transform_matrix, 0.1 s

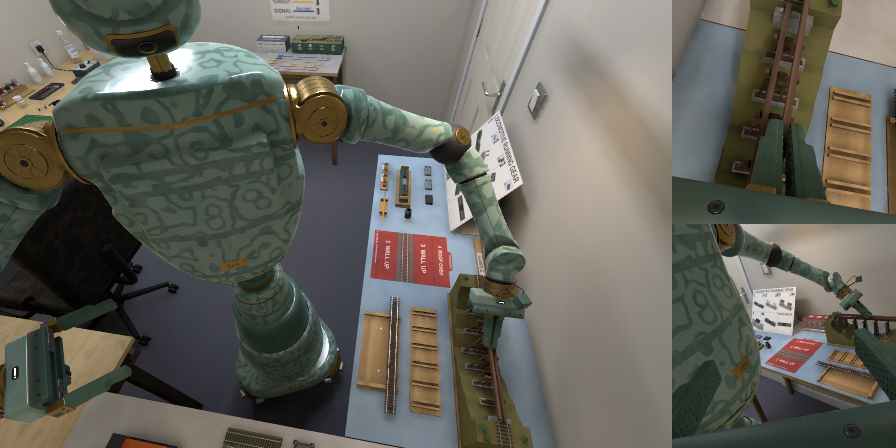R 322 -155 1258, -32 95 -7, 95 31 -5, 110. L 404 550 960, 63 -27 -73, -40 -92 0, 5. Base. Camera 580 146 1726, -63 14 -76, 25 97 -3
right matrix: 0.024 0.948 -0.317 0.322 0.081 0.314 0.946 -0.155 0.996 -0.048 -0.069 1.258; gripper: 0.110
left matrix: 0.669 -0.400 0.627 0.404 -0.293 -0.917 -0.272 0.550 0.684 -0.001 -0.730 0.960; gripper: 0.005
base: 0.000 0.000 0.000

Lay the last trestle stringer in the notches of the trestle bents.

right matrix: 0.023 0.948 -0.317 0.322 0.081 0.314 0.946 -0.155 0.996 -0.048 -0.069 1.258
left matrix: 0.680 -0.400 0.615 0.404 -0.297 -0.917 -0.268 0.550 0.671 0.000 -0.742 0.955; gripper: 0.000
